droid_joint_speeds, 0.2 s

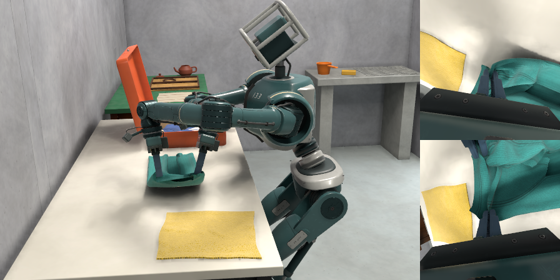R joints 86 -19 -80 86 -116 88 101, 345 244 95, 29 29 -91, 6 -96 -29, 2. L joints 109 40 -108 93 -80 99 55, 473 245 96, -12 24 -96, 7 -97 -25, 7. Torso joints 254. Base. Camera 370 1760 688, -4 -95 -31, -100 5 -3

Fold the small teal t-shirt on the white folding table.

[0.09, 0.04, 0.14, 0.05, 0.07, 0.07, 0.00, 1.00, 0.10, -0.08, 0.04, -0.07, 0.07, 0.19, 0.00, 0.94, 0.000, 0.000, 0.000, 0.00]
